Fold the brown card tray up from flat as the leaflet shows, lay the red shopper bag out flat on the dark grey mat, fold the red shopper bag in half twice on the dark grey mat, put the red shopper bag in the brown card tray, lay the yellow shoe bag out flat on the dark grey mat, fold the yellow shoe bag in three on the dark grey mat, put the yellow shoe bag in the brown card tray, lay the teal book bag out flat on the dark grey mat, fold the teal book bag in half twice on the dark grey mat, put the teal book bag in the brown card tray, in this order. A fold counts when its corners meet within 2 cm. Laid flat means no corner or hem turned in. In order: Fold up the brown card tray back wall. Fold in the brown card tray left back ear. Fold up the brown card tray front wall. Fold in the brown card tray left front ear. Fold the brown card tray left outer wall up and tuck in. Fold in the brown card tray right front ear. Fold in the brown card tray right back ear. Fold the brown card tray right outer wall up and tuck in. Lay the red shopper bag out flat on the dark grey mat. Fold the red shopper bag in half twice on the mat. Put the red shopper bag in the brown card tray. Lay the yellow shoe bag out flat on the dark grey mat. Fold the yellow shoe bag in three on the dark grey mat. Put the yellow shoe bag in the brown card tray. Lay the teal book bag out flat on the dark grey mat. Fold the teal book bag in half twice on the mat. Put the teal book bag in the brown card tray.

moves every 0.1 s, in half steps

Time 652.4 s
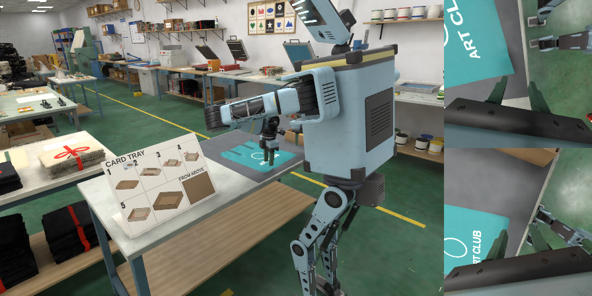C524 R604655595500600499594500466045e672610630 L549654548500600500531500405044e490581503

hold
R464486524504476501500 L498506511500500500490
R427472550507452503500 L499514523500500500480
R410468560508442500500 L498518529
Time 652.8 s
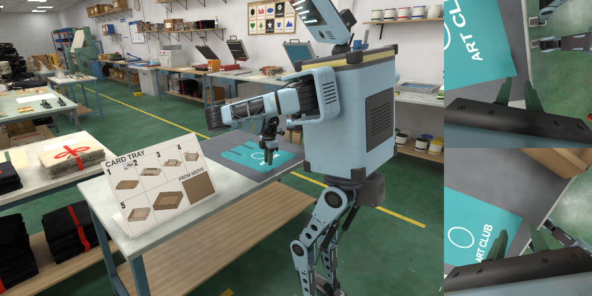C524 R594651602499600503599502489045e666607632 L549656551500600500531500405024e491581504

R412470559508442500500 L496518527500500500486
R416468556509444502500 L497516527
R416468556509444504500 L499516527500500500494
R414468557509444504500 L499516527
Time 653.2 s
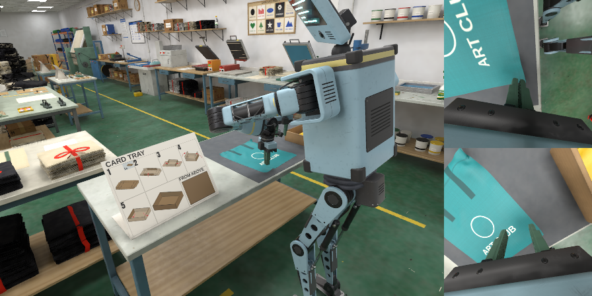C524 R577645613496600508596502527045e651599636 L549659556500600499531499405003e493584509

R416472556509444504491 L497516525500500500495
R418484560507440505500 L497516515
R426500564508436507486 L499514504
R430510566506432509500 L500514498
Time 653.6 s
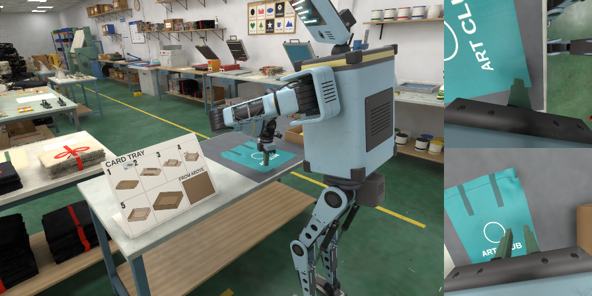C524 R557642628487599509570503572024e641591637 L548663560500600499531499405000e494585511

R430516568506430509488 L501514496
R433518569506432509500 L500514492
R432520567506430509489 L498514492e499500496
R434518565506432507500 L498512492
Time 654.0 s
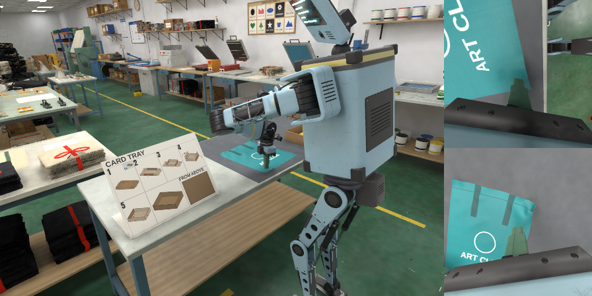C524 R542646643478597503524502597000e633588636 L548666558500600499531499405000e494587510

R439518560506438507500e442480477 L501512494
R461512539504460507500 L501512487
R487506515503484504500 L501510484
L500508482
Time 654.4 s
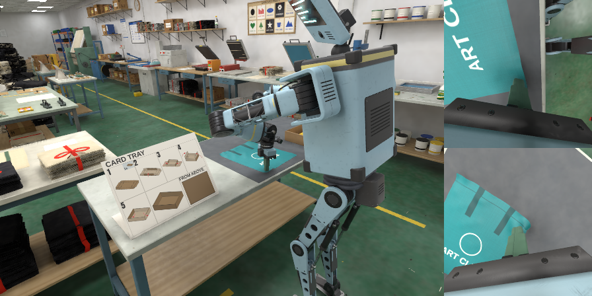C524 R535647650475597500500500600000e624585632 L548668556500600499531499405000e494588508

L502508481
L501504484
L499502486
L499502486
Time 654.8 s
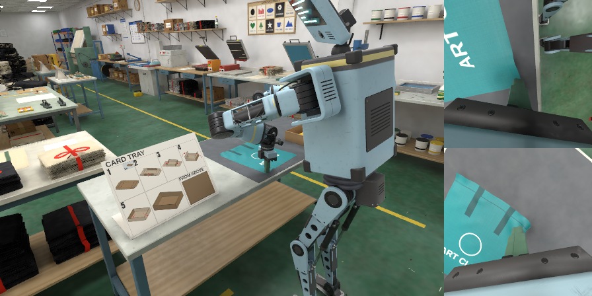C524 R536648650474597500500500600000e625585632 L548670552500600499531500405000e493588506

R500500500 L501500485
L500482490
L499458496
L498444502e487466499
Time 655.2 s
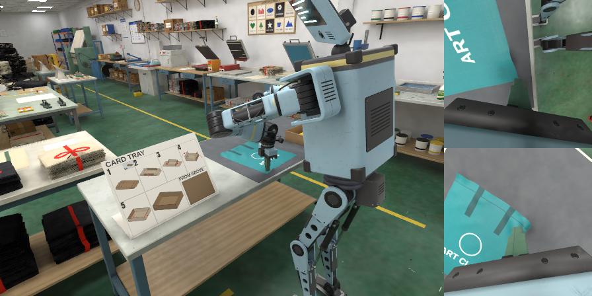C524 R535648650474597500500500600000e625585632 L548664550500600500531500405000e492587504

L498442502500498500500e488464500
L474448524504486501500e489466496
L445456552507470503500e488468492
L426458568507460505500e491472496
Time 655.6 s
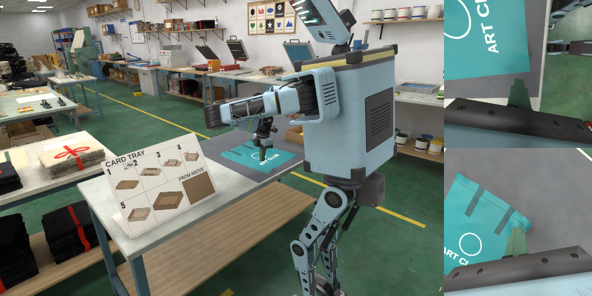C524 R536648649474597500500500600000e625585632 L541653558498600503546504411000e490579503

L423458573509458504500e494474499
L427464570509458504500e497478505
L427466572509458502500e502496508
L430472576508458500500e511540506
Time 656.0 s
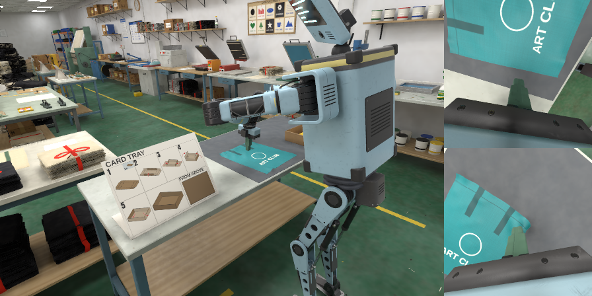C524 R536648650474597500500500600000e625585632 L524644574495600508571510430000e489575503

L430482578508456498500e522578510
L432492577505454497500e535588523
L435500579505450495500e547586537
L437508582507450492500e554574552
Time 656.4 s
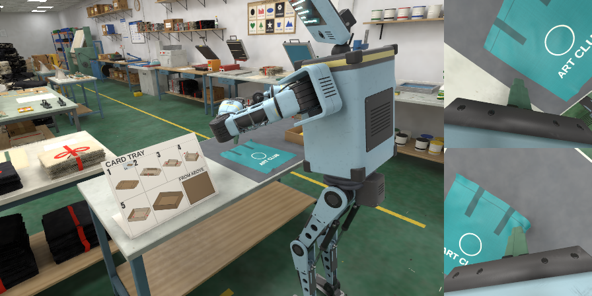C524 R535647650474597500500500600000e625585632 L509642592496599511592508461000e496593509

L438518584506450491500e559560565
L440520586506450491500e561540577
L444520583504450491500e560518583
L463516559503464493500e544504562
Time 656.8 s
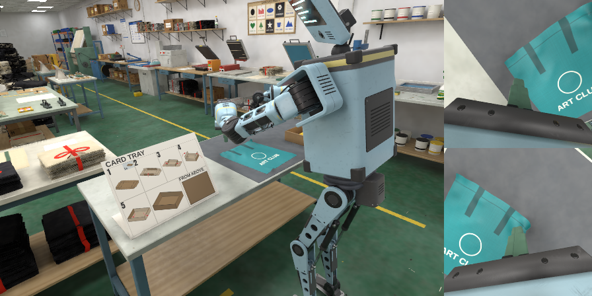C524 R535648650474597500500500600000e625585632 L497646609501599513600499497000e509601525

L485508526e519500525
hold
L500498500
hold
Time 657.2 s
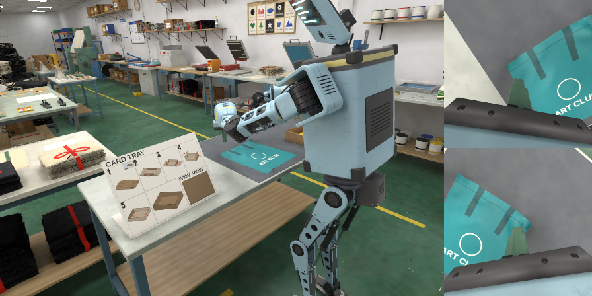C524 R536648649474597500500500600000e625585632 L496647610500599513600500500000e511601528

hold
hold
R500500502
hold
hold
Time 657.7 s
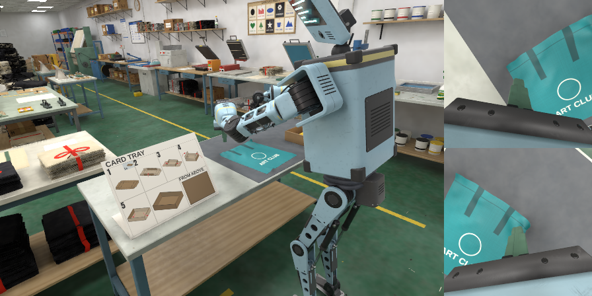C524 R536648650474597500500500600000e625585632 L496647611500599513600500500000e511601528

hold
R502516498498500498500e499510504 L502516498500500498500e500514500
R503542495e501532516 L504540497498500498500e498546500
R503560495497500496500e504554528 L505558495498500498500e498576502
R500550500e507556533 L502550500e499584504
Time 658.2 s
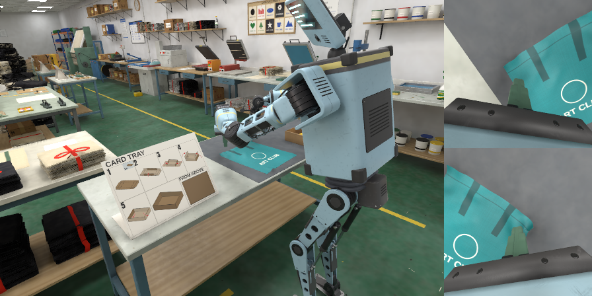C524 R536657649476597498500502600000e625592635 L497656610502599512600498500000e512610528

R495528505500500502500e509546533 L497530505e497574507
R497516505503500504500e508542531 L497518505502500502500e493564508
R497500505e507526523 L495500505503500504500e493540506
R497490505502500502500 L495490503e497512505
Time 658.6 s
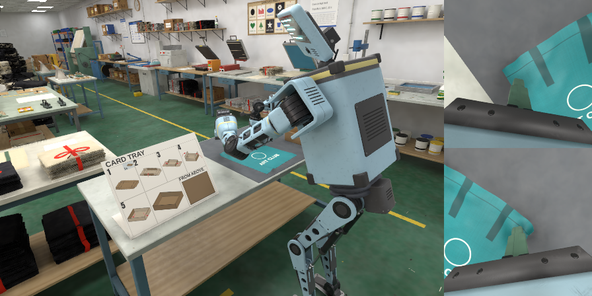C524 R536662650475597499500501600000e626601641 L496661610501599513600499500000e511625529

hold
R500502500 L500502500
R502508498
hold
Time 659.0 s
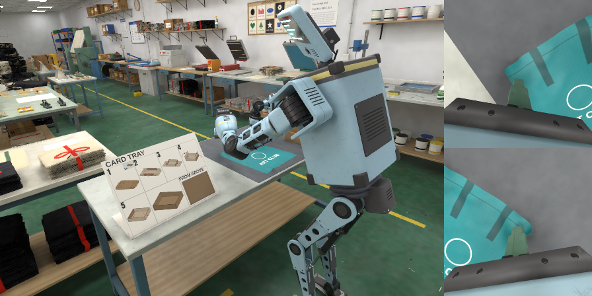C524 R535660650475597500500500600000e626601641 L496659611500599514600500500000e511624530

R501508496 L506508507
R505520493 L514520520
R505528495 L515528525
R504530501500500502500 L506528521502500500500
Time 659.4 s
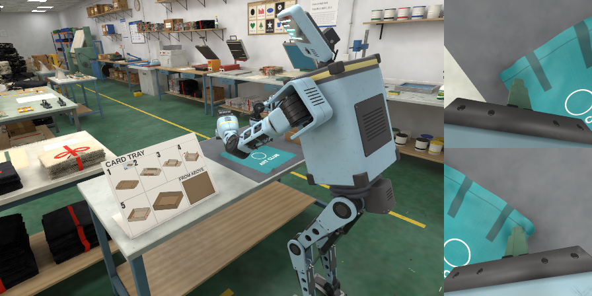C524 R536663649475597500500500600000e627602641 L498663614500599513600500500000e513624532

R502528508 L497526513
R501524514 L487526505
R500518518 L482520502
R500514520 L479514498
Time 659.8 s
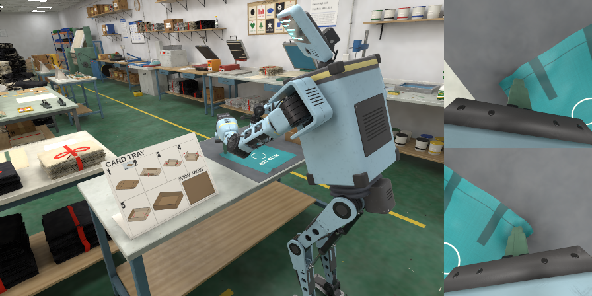C524 R536669652474596500500500600000e627604640 L496668616500599514600500500000e513624533

R500510520 L479508498
R500506520 L480506500
R500504518 L482506500
R499502516 L482504500
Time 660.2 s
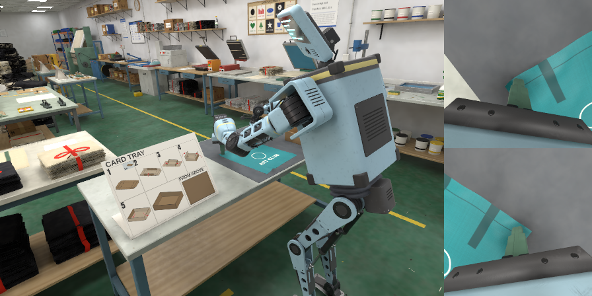C524 R536670656474596500500500600000e625604639 L492669616501599514600499500000e513622534

R499504516 L482504500
R500504518 L482504500
R501504516 L485506499
hold
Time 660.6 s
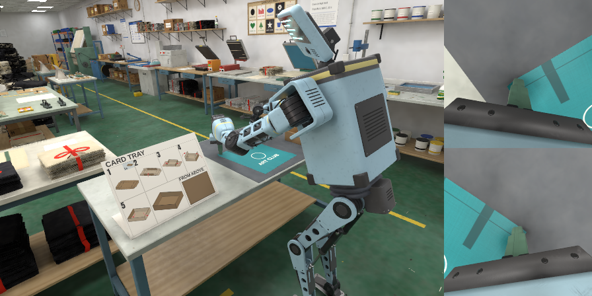C524 R536670659474596499500501600000e624604639 L489669616501599515600499500000e512621535

R501492504502500500510 L496494499498500500510
R500472502502500498507 L496472499498500500507
R498450500500500500540 L498450500500500502540
R500438500500500500540 L500440500500500502537
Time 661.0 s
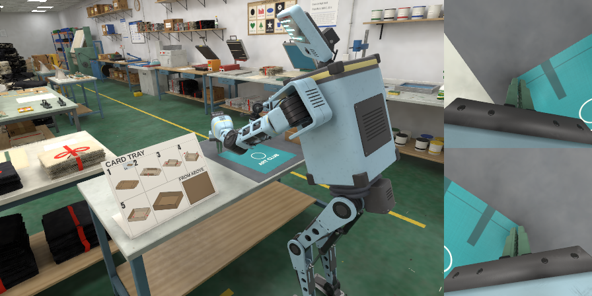C524 R536664660474597500500500600004e625601641 L488663616500599514600500500008e510619535

R502452500500500500540 L502452500500500500500
R498476500500500500528 L500476500
hold
hold
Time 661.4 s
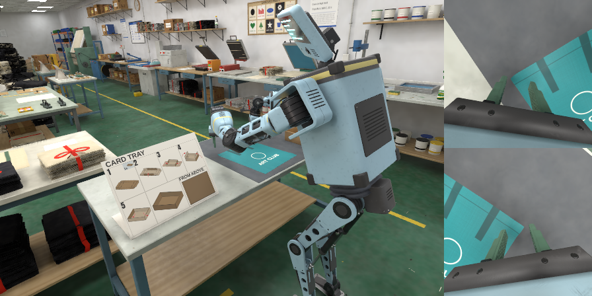C524 R536658660474597500500500600046e626598642 L488657616500599514600500500046e509617535

hold
hold
hold
R498528502496502501500 L492528493499502496500
R499552504492506500500 L487552488501506494500
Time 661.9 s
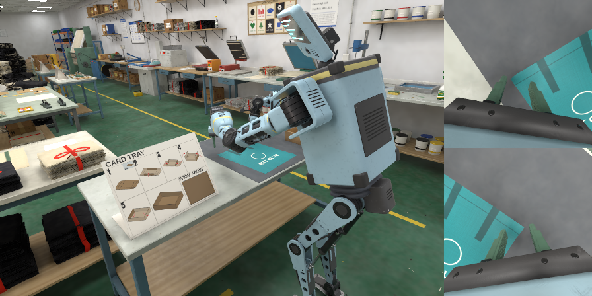C524 R536660660474596499501501600046e625599642 L487659615501599514600499499046e509617535

R498558502 L489556488501504494500
R496540501 L497542496
R502530500 L502532500
R502522500 L502520500
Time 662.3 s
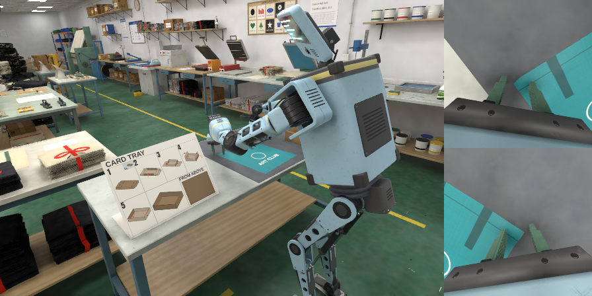C524 R536670660474597497503504600046e623603639 L486669614504599514600496497046e510620534

L500510500
R500508500
hold
R500508500498500500500
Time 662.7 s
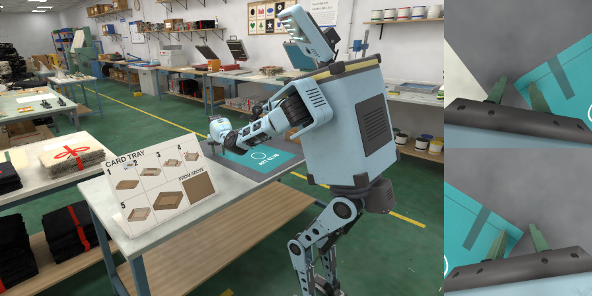C524 R536670660474596498503503600046e623604638 L486669614503599514600497497046e510620534

R500508500498500500495 L500510500500500498495
R499510496 L504510499
R498510492498500498488 L510510500499502496492
R499510486496500499500 L514510499
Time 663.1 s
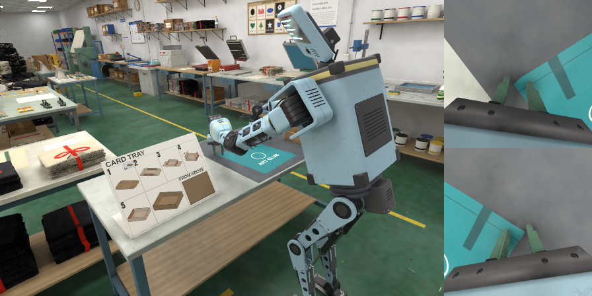C524 R536670660474596497503503600035e623604639 L486669614503599514600498497035e510620533

R499510486496500499491 L518508500499500494490
R498510482494498499500 L520508500498500492500
R499510484494500501490 L516508499498500492491
R500510482492500500500 L516508499500500492500
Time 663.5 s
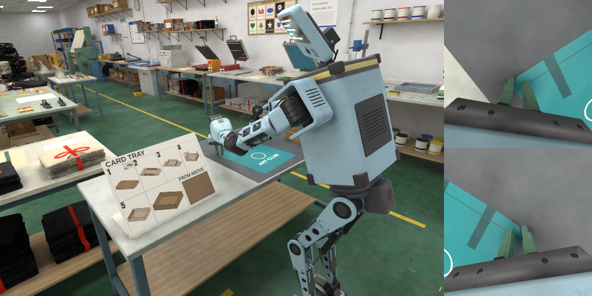C524 R536670658473596495503506600016e623604639 L488669614505599514600495497018e511621533

R501510484494500499492 L518508500500500492491
R500510480494498499492 L518510500498500492491
R501510484496500499495 L518510500499500494495
R501510485498500498500 L516510499
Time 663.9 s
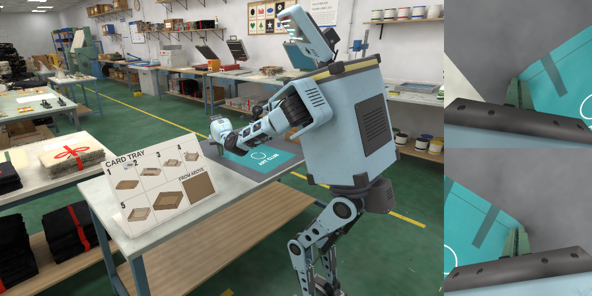C524 R536670655474596493503509600002e624604638 L490669614508599514600492497002e511621533

L514508499
R501510496
R501506496 L508506500
R501488496502500500500 L508488498498500500500
R501468496504500499500 L506468499499500504500
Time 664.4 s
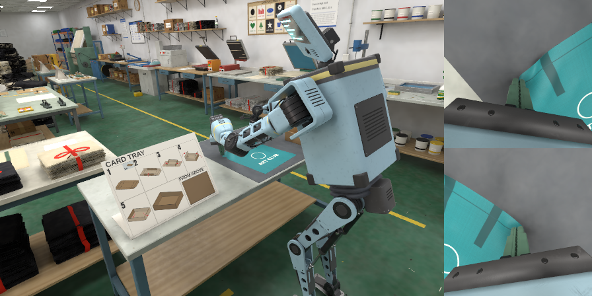C524 R536669655474596493503508600002e624604639 L492668614508599513600492497002e511622533

R502450500506500501500 L500450500502500508500
R502452500506500501500 L500452500501500506500
R500472500504500499500 L500474500
hold
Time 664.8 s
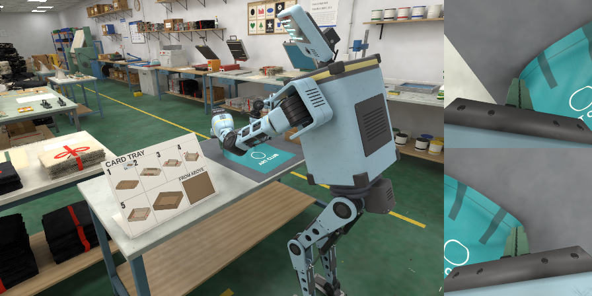C524 R536660654474596497503504600002e626600642 L492659614504599514600496497002e509620532

hold
L500500500
hold
hold
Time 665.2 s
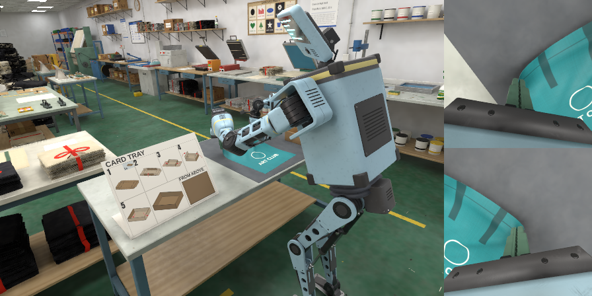C524 R536660655474596497503504600002e626600641 L492659614504599514600496497002e509620532

hold
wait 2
R502518500502500500500
R500536500504500499500
R500544502504500501500
